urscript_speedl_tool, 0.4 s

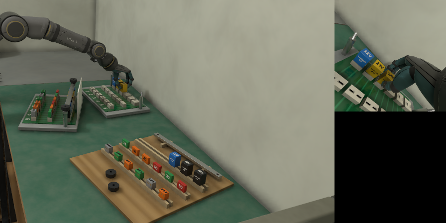R -130 532 1473, 14 99 10, 85 -17 51, 20, tips 12 22 104, 22 54 106, 6 55 105. Base. Camera 590, 4 39 92, 99 -11 0

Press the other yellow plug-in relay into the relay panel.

speedl(in_tool([-0.025, 0.014, -0.131, 0.00, 0.00, -0.02]), a=5)
rq_move(140)
set_thumb([0.001, -0.027, 0.001])
set_index([-0.001, 0.027, 0.001])
set_middle([-0.002, 0.021, 0.001])
set_base([0.000, 0.000, 0.000])
